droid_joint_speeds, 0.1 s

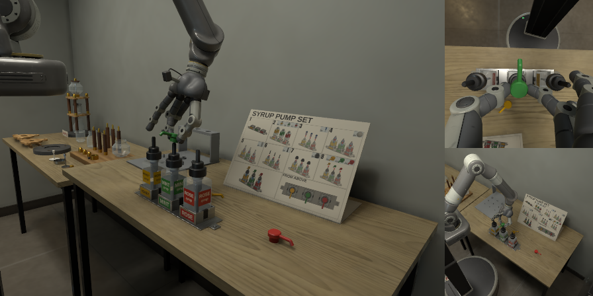R joints 7 35 -6 117 -18 56 -126, 427 -110 219, -34 -3 -94, -19 98 4, 24, tips 0 -25 175, 30 95 176, 0 23 178, -30 102 174. Torso joints 924. Base. Camera 88 -882 381, 52 82 -23, 85 -53 3

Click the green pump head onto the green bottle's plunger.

[0.29, -0.31, 0.14, 0.46, 0.38, -0.80, -0.06, 0.94, 0.000, 0.000, 0.000, 0.000, 0.000, 0.000, 0.000, 0.000, 0.000, 0.000, 0.000, 0.000, 0.000, 0.000, 0.000, 0.00]
